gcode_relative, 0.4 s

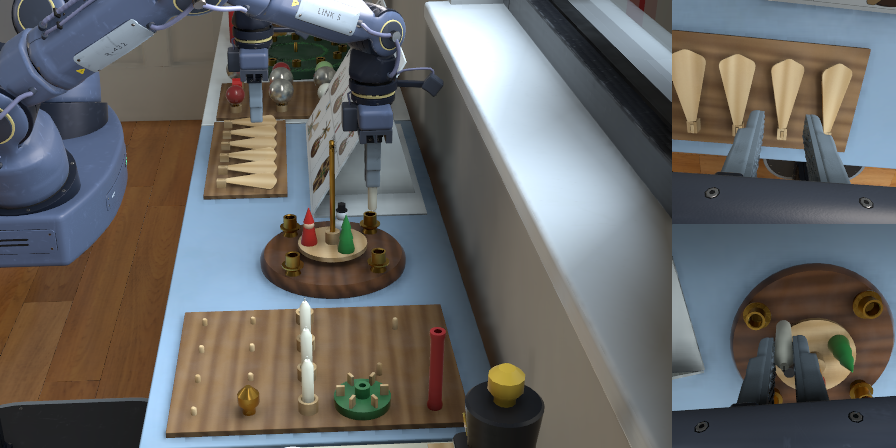R 570 -119 127, 0 -1 -100, 0 -100 1, 13. L 393 186 124, 0 0 -100, 0 -100 0, 30. Base. Camera 443 -1518 743, 5 90 -44, 100 -6 -1

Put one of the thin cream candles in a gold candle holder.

T1 G91 G1 X-0.3 Y25.1 Z-14.9 A0.0 B0.0 C0.0 S9.6
